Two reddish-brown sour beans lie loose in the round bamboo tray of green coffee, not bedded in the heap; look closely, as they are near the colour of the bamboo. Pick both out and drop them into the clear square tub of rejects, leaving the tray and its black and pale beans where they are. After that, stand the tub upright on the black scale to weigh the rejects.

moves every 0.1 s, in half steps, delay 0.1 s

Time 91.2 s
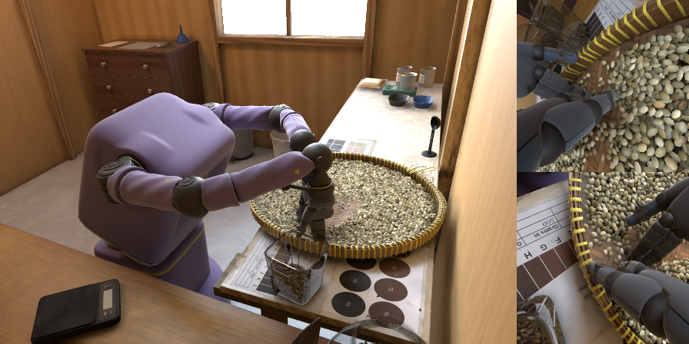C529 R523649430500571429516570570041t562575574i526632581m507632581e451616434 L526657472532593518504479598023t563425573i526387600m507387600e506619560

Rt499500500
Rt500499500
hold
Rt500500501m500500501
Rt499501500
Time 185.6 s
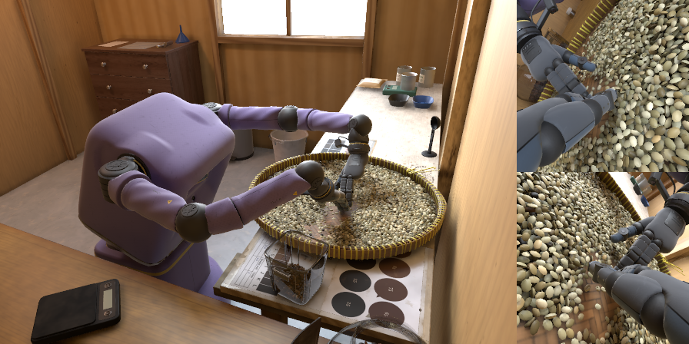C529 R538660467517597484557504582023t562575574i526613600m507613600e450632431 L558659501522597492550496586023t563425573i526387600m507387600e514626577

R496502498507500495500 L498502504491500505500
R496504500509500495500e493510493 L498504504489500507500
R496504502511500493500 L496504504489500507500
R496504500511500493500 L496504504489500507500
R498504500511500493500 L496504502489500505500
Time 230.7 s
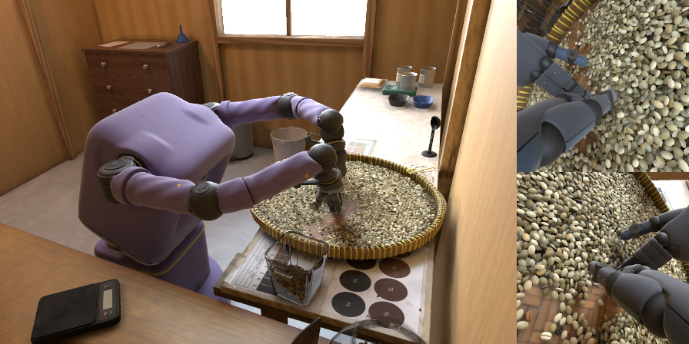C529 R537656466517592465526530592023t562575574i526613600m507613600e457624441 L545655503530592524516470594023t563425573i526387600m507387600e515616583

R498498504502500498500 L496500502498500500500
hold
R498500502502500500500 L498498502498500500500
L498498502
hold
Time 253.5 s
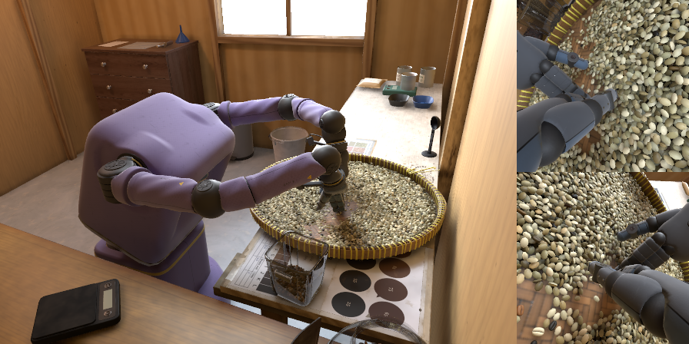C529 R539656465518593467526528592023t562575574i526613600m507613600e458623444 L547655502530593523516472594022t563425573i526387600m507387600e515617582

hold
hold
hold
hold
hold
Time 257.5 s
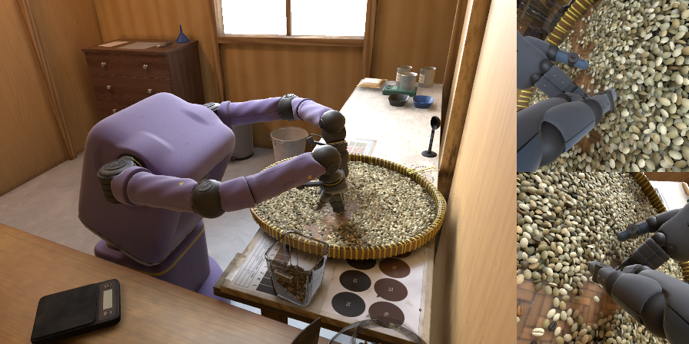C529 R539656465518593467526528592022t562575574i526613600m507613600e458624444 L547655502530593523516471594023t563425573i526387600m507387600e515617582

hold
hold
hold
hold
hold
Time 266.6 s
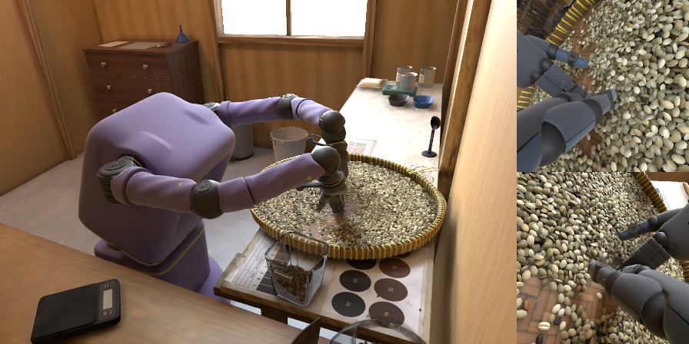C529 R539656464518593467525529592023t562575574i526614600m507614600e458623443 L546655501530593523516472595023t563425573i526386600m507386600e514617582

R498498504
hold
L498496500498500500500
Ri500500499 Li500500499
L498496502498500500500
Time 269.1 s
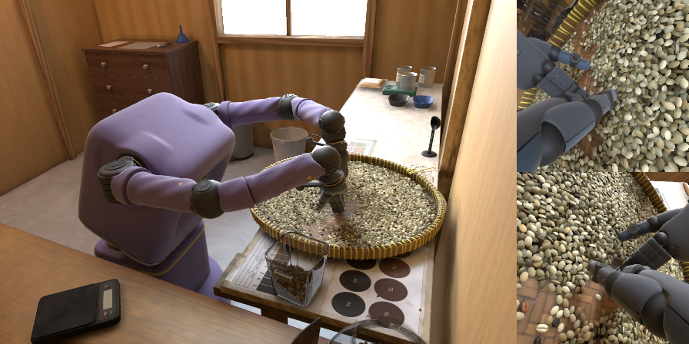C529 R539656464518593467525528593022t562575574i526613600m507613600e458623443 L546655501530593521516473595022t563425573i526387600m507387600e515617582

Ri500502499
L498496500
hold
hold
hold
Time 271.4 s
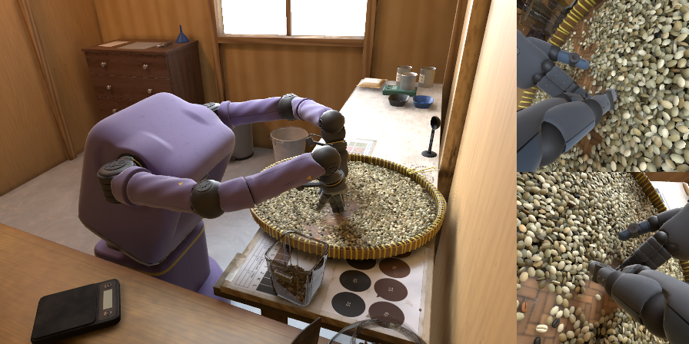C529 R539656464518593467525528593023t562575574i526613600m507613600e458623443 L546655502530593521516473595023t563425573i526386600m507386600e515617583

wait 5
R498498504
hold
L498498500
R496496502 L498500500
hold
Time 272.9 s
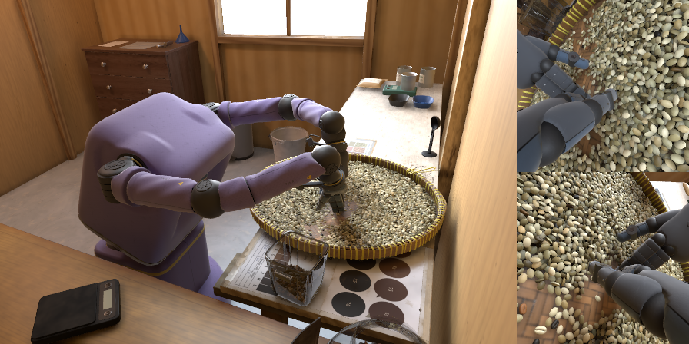C529 R539656465518593467525529592022t562575574i526613600m507613600e458623443 L547655501530593521516473595022t563425573i526387600m507387600e515617583

Li500499499
hold
hold
hold
Ri500501499
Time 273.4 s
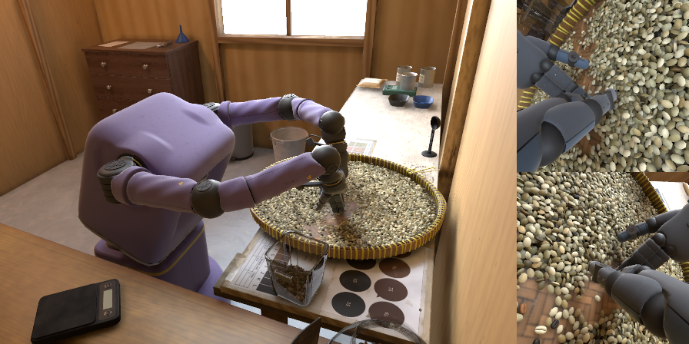C529 R539656465518593467525528593022t562575574i526613600m507613600e458623443 L547655501530593521516473595022t563425573i526387600m507387600e515618583

Li500498499
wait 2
Li500498498
hold
L498496502
R496496500i500502498
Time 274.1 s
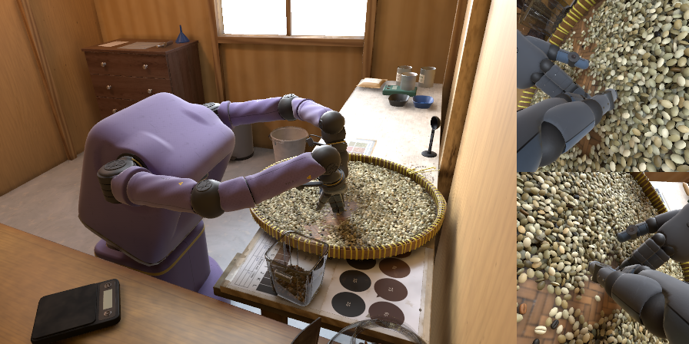C529 R539656465518593467525528593022t562575574i526613600m507613600e458623443 L547655501530593521516473595022t563425573i526387600m507387600e515618583

hold
hold
hold
hold
hold
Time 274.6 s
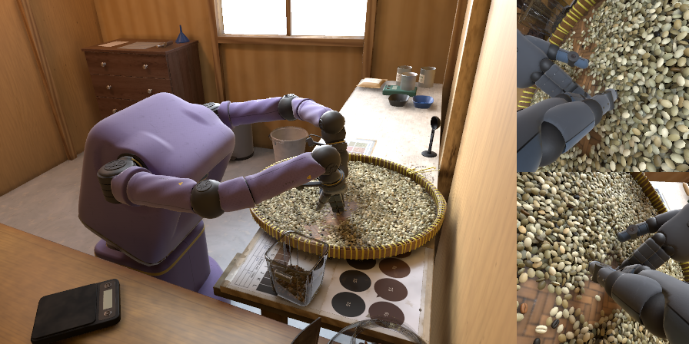C529 R539656465518593467525528593023t562575574i526613600m507613600e458623443 L547655502530593521516473595023t563425573i526387600m507387600e515617583

R498498502
Ri500501499
R498498504
hold
hold
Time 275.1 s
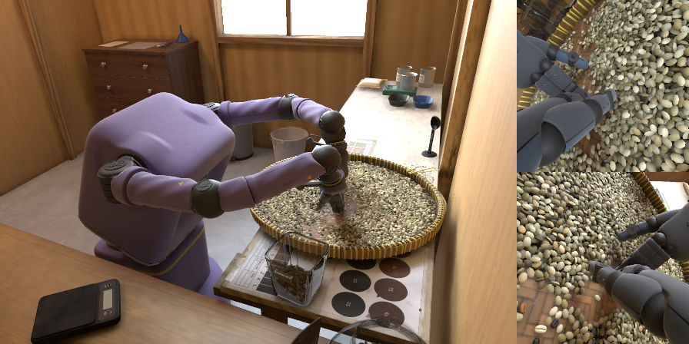C529 R539656465518593467525529592023t562575574i526613600m507613600e458623443 L547655502530593521516473595023t563425573i526387600m507387600e515617583

hold
hold
Li500498499
L496498500
hold
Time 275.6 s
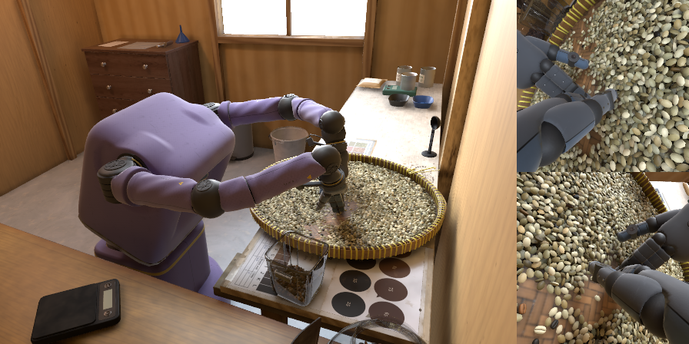C529 R539656465518593467525529592023t562575574i526613600m507613600e458623443 L547655502530593521516473595022t563425573i526387600m507387600e515617583

hold
hold
L498498500i500497498
hold
hold
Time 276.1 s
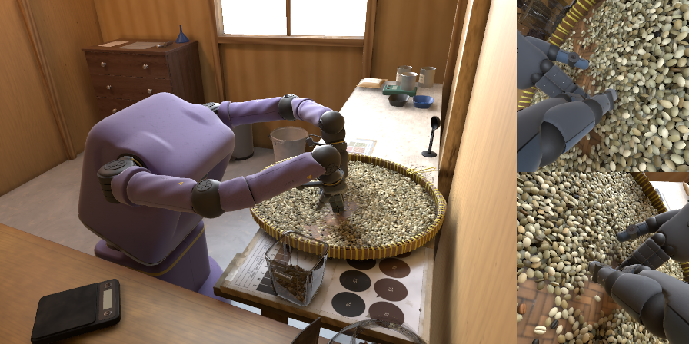C529 R539656465518593467525529592022t562575574i526613600m507613600e458623443 L547655501530593521516473595022t563425573i526387600m507387600e515617583

hold
Ri500502498
hold
hold
Ri500503498 Li500497497
Li500496497
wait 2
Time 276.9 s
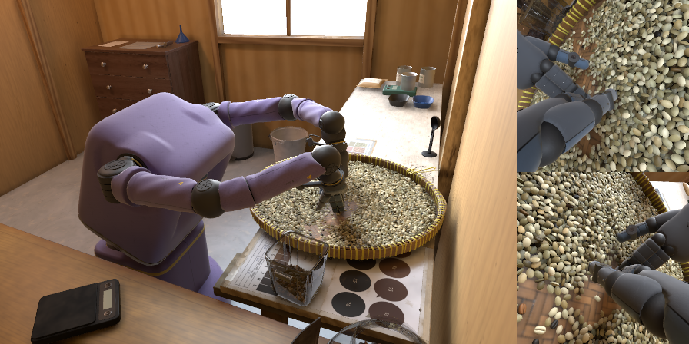C529 R539656465518593467525529592022t562575574i526613600m507613600e458623443 L547655501530593521516473595022t563425573i526387600m507387600e515617583

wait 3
Ri500503498
hold
R498498504 L496498500
Ri500504497 Li500496497
Ri500504497
hold
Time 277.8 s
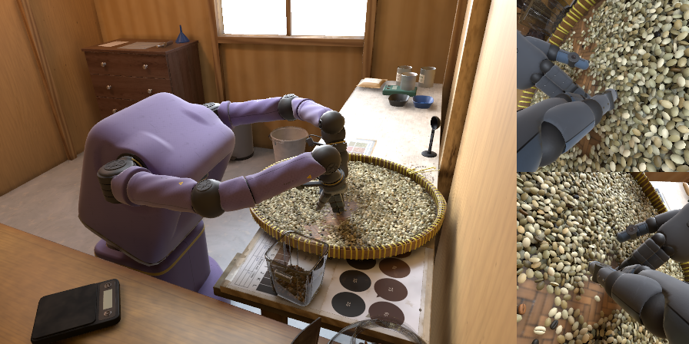C529 R539656465518593467525529592022t562575574i526613600m507613600e458623443 L547655501530593521516473595022t563425573i526387600m507387600e515617583

hold
R498500502504500498500 L498498500498502502500
R496500500508500497500 L498500502496502502500
R496502498512502497500i500505496 L498502502490500501500i500495496
R496502498514502497500 L498502504486500503500
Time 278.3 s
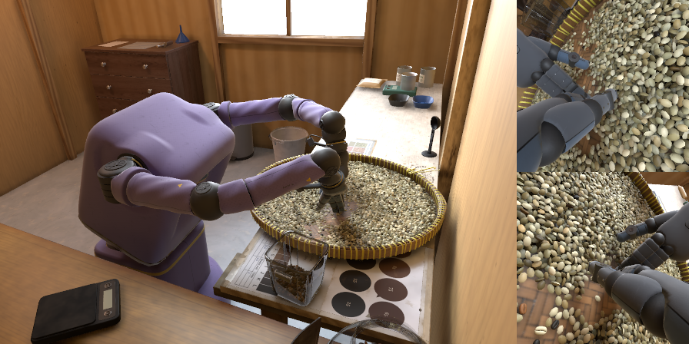C529 R539657465519594470525525594022t562575574i526613600m507613600e458624442 L547656502530594519517475596022t563425573i526387600m507387600e515618583

R496502498514500495500 L498502504486500505500
R496502498516500496500 L498502504484500504500
R496504498516500498500i500502499 L498502504484500502500i500497498
R496502498514500497500i500501500 L499502506484500502500i500499500
R496502498514500495500i500500499 L500502504484500504500
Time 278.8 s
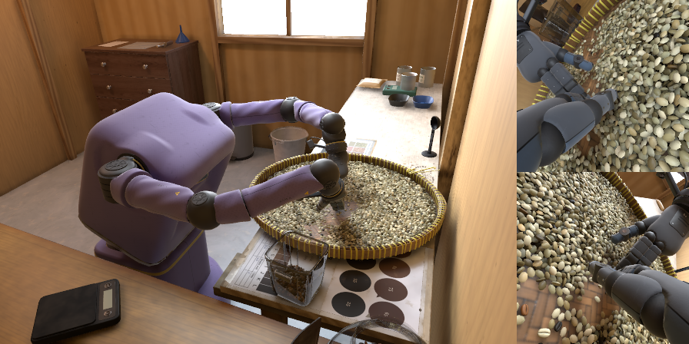C529 R539658464521597485526510596024t562575574i526615599m507615599e456628439 L547657502526596505517490598024t563425573i526386599m507386599e517623590

R496502498516500496500i500499500 L500502504486500505500i500499500
R496504498516500498500 L498504504486500503500i500501500
R496504498514502497500 L498502504484500502500
R496502500512502497500 L498500504488500503500i500501500e501512514
R496500500508500497500 L498500504492500503500
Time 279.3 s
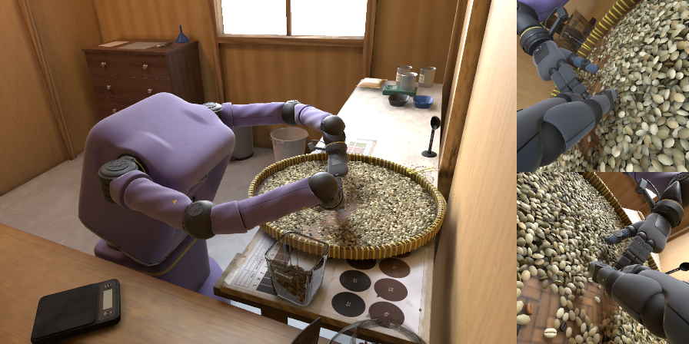C529 R539660464524597499527495596023t562575574i526614600m507614600e454633436 L547659502523597491517505598023t563425573i526387600m507387600e518628597

hold
R498498502502500500500 L500498502498500500500
hold
hold
R494496495496500500500 L496496500502500498500
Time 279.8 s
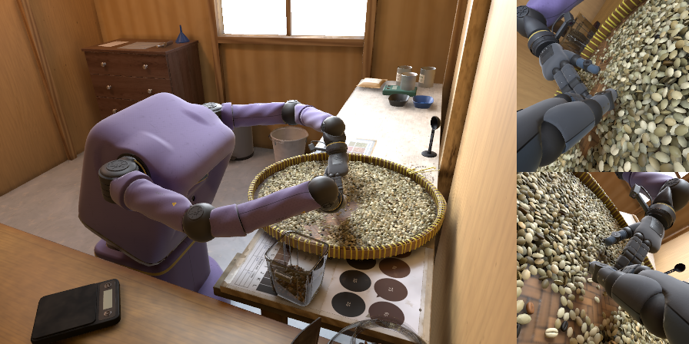C529 R539660464525597502527491596023t562575574i526614600m507614600e453634435 L547659502522597488517508598023t563425573i526387600m507387600e518628599

R493496489494500499500 L496496500506500499500
R493496487492500501500 L496494500508500499500
R493496485492500503500 L498494500508500499500
hold
hold
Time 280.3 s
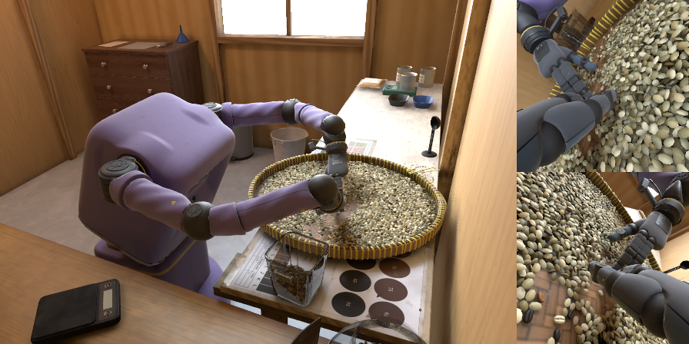C529 R538660460524597496527497596023t562575574i526614600m507614600e453633435 L547658502523597493517503598023t563425573i526387600m507387600e517627597

hold
R496498498 L500492502512498497500
R495498493 L500488502523500494500
R493496489 L498484498527500492500
R495496491 L498484496529500493500
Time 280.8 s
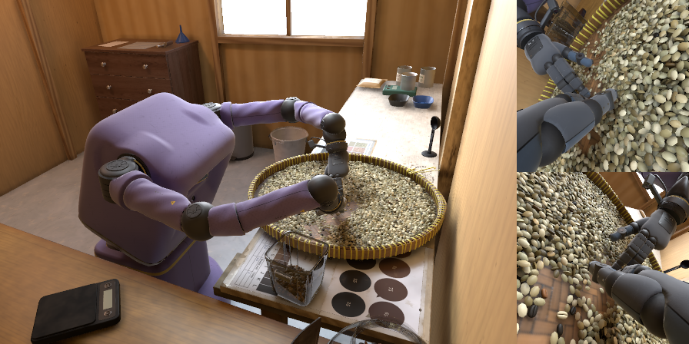C529 R538660459524597496527497596023t562575574i526614600m507614600e453633434 L547657503526597504517491598023t563425573i526387600m507387600e517624593

L497486494527500494500
R496498500 L495488493518500496500
L496492496510500497500
L496494496
L496498498
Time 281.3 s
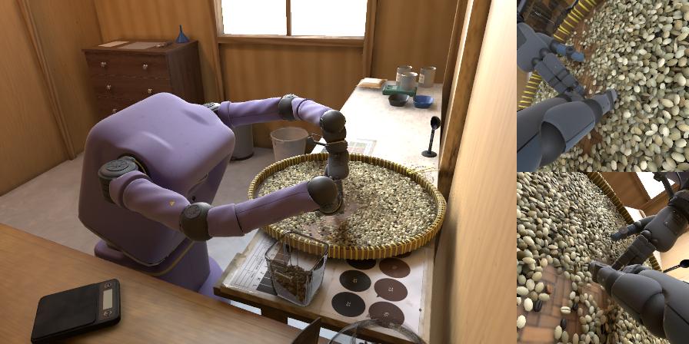C529 R538660458524597496527497596023t562575574i526614600m507614600e452633434 L547655501530593521516473595023t563425573i526387600m507387600e515618583

L498498498
hold
hold
hold
hold
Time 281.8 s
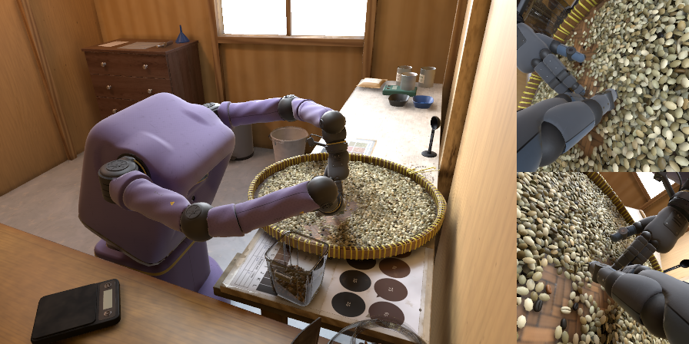C529 R538660458524597496527497596023t562575574i526614600m507614600e452633434 L547655501530593521516473595023t563425573i526387600m507387600e515618582

hold
L498498504
hold
L498500502
L498498500
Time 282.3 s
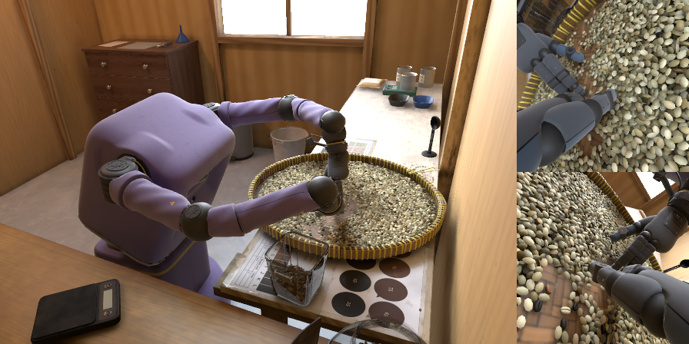C529 R538660458524597496527497596023t562575574i526614600m507614600e452633434 L547655501530593521516473595023t563425573i526387600m507387600e515618582

L496498500
hold
L498498500
hold
hold
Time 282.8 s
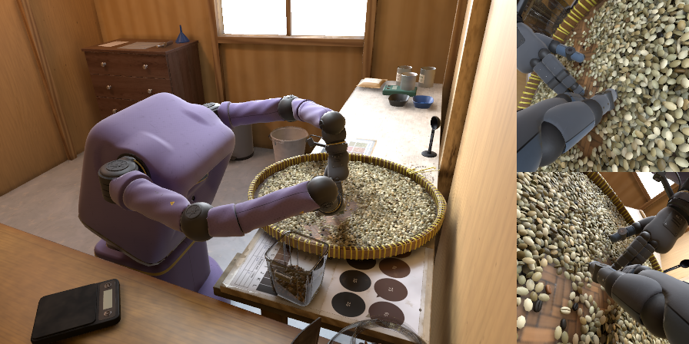C529 R538660458524597496527497596023t562575574i526614600m507614600e452633434 L547655500530593521516473595023t563425573i526387600m507387600e515618582

hold
hold
hold
hold
hold
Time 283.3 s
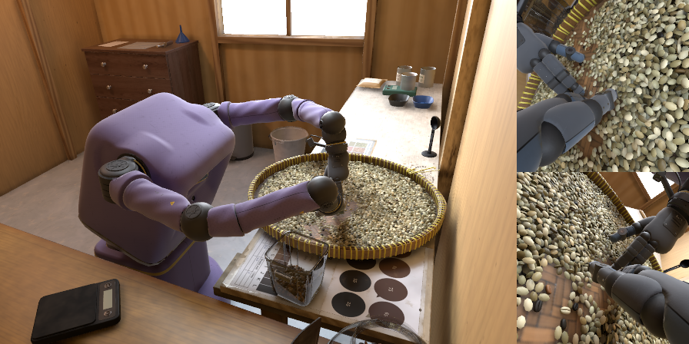C529 R538660458524597496527497596023t562575574i526614600m507614600e452633434 L547655500530593521516473595023t563425573i526387600m507387600e515618581

hold
hold
hold
hold
hold
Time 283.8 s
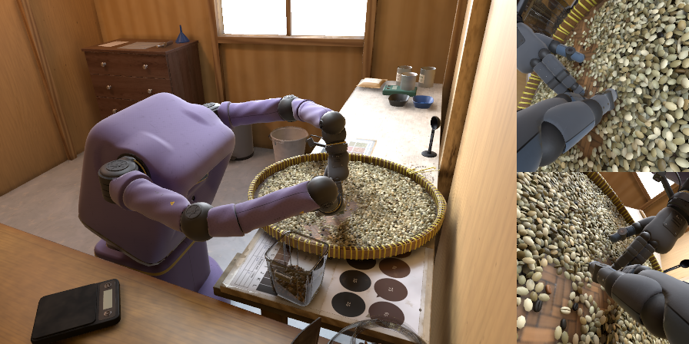C529 R538660458524597496527497596023t562575574i526614600m507614600e452633434 L547655500530593521516473595023t563425573i526387600m507387600e515618581

L498496504
L498498504
hold
hold
L498498500
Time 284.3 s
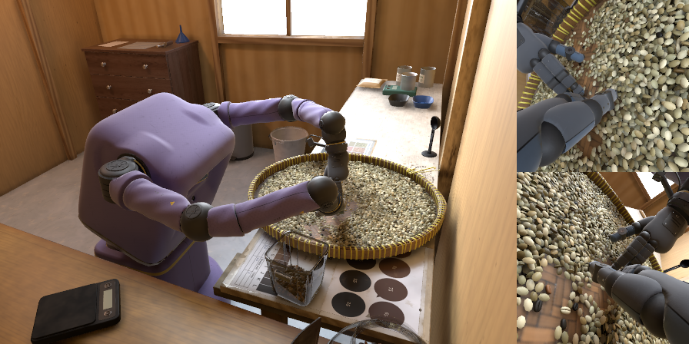C529 R538660458524597496527497596023t562575574i526614600m507614600e452633434 L546655501530593521516473595023t563425573i526387600m507387600e515618582

hold
hold
hold
hold
hold
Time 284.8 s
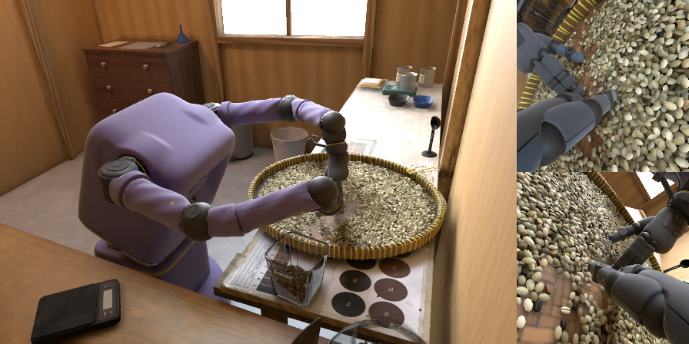C529 R538660458524597496527497596023t562575574i526614600m507614600e452633434 L547655500530593521516473595023t563425573i526387600m507387600e515618582

hold
hold
hold
L498496500
hold
L498496500
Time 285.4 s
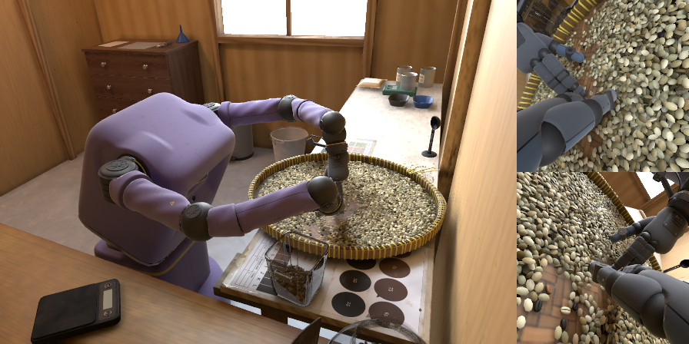C529 R538660458524597496527497596023t562575574i526614600m507614600e452633434 L547655500530593521516473595023t563425573i526387600m507387600e515618581

hold
hold
hold
hold
hold
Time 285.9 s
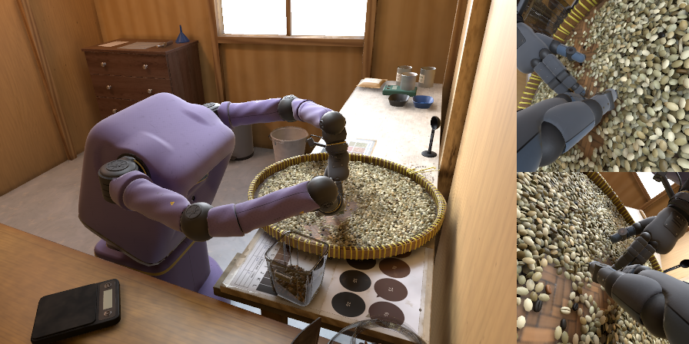C529 R538660458524597496527497596023t562575574i526614600m507614600e452633434 L547655500530593521516473595023t563425573i526387600m507387600e515618581

hold
hold
hold
hold
hold
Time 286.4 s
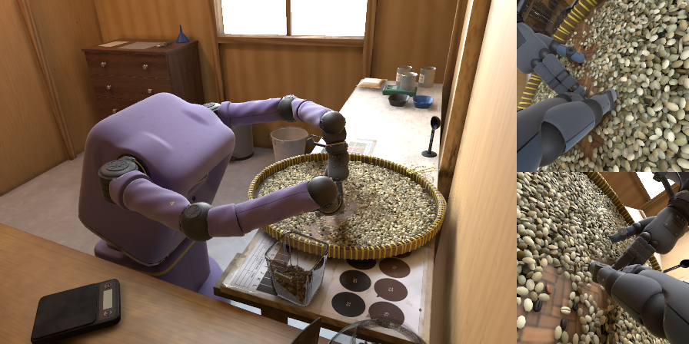C529 R538660458524597496527497596023t562575574i526614600m507614600e452633434 L547655500530593521516473595023t563425573i526387600m507387600e515618581

hold
hold
L498496500
hold
L496496500
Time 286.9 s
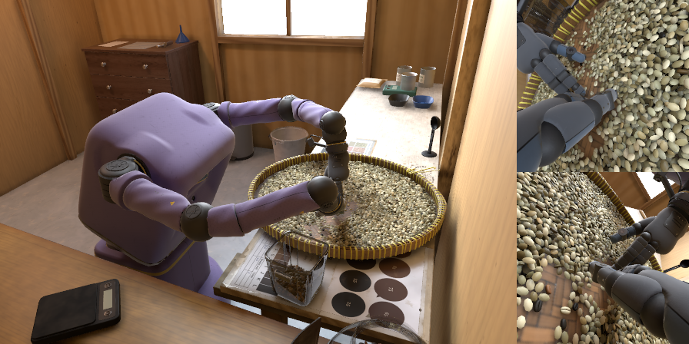C529 R538660458524597496527497596023t562575574i526614600m507614600e452633434 L547655500530593521516473595023t563425573i526387600m507387600e514618581

hold
hold
L498498502
hold
hold
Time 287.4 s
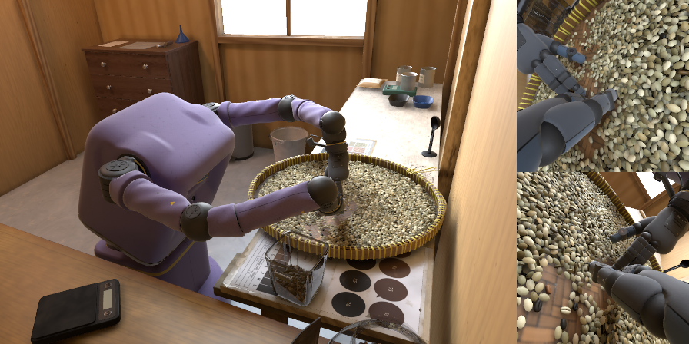C529 R538660458524597496527497596023t562575574i526614600m507614600e452633434 L546655500530593521516473595023t563425573i526387600m507387600e514618581

hold
hold
hold
hold
hold
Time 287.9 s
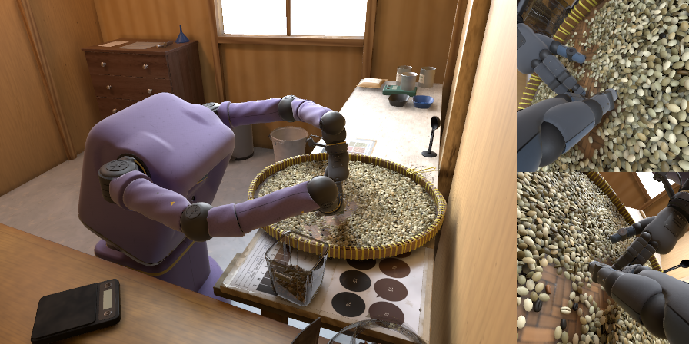C529 R538660458524597496527497596023t562575574i526614600m507614600e452633434 L546655500530593521516473595023t563425573i526387600m507387600e514618581

hold
hold
L498496500
hold
hold
